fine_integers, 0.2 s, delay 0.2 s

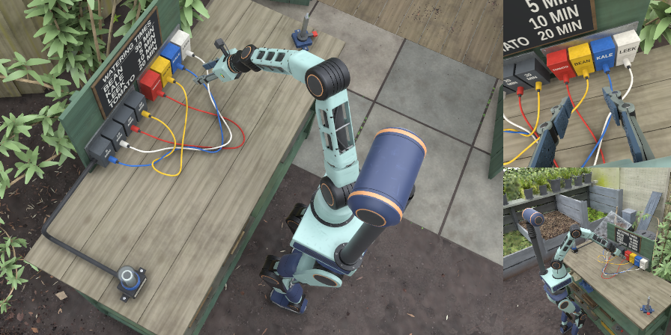R 642 -229 222, 67 0 -75, 1 -100 0, 59. Base. Camera 65 707 1777, 15 -40 -90, -89 -46 6
64245,-22882,22190,-29339,-96,-11175,5877,0,0,0

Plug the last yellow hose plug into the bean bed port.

63392,-22872,22597,-29333,-114,-11084,5877,7,-1,0
